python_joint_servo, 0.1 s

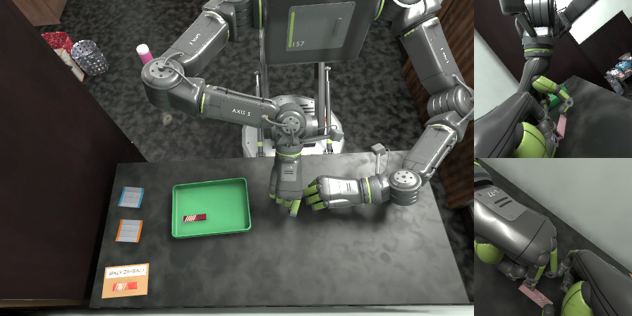R joints 97 33 -101 111 53 -77 90, 513 -93 789, 3 1 -100, 100 -9 3, 29, tips 16 16 107, 16 78 107, 6 44 74, -10 40 66, -21 39 60. L joints 62 25 -63 76 126 -52 -69, 508 -54 790, -2 -60 -80, 2 80 -60, 0, tips 21 -44 80, 17 -47 124, 6 -43 74, -10 -40 67, -22 -39 60. Torso joints 237. Base. Camera 754 -172 1512, -45 -8 -89, 0 100 -9
right.servo_j([1.694, 0.581, -1.766, 1.935, 0.933, -1.352, 1.565])
right.gripper.move(0.029)
right.move_thumb(0.016, 0.016, 0.107)
right.move_index(0.016, 0.078, 0.107)
right.move_middle(0.006, 0.044, 0.074)
right.move_ring(-0.010, 0.040, 0.066)
right.move_little(-0.021, 0.039, 0.060)
left.servo_j([1.074, 0.430, -1.106, 1.322, 2.204, -0.916, -1.208])
left.gripper.move(0.000)
left.move_thumb(0.021, -0.044, 0.080)
left.move_index(0.017, -0.047, 0.124)
left.move_middle(0.006, -0.043, 0.074)
left.move_ring(-0.010, -0.040, 0.067)
left.move_little(-0.022, -0.039, 0.060)
torso.move(0.237)
base.move(0.000, 0.000, 0.000)

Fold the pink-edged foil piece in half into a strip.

right.servo_j([1.692, 0.583, -1.766, 1.931, 0.931, -1.348, 1.562])
right.move_index(0.016, 0.076, 0.107)
right.move_middle(0.006, 0.044, 0.075)
left.servo_j([1.068, 0.429, -1.111, 1.317, 2.199, -0.916, -1.213])
left.move_thumb(0.021, -0.045, 0.080)
left.move_index(0.018, -0.044, 0.123)
left.move_ring(-0.010, -0.040, 0.066)
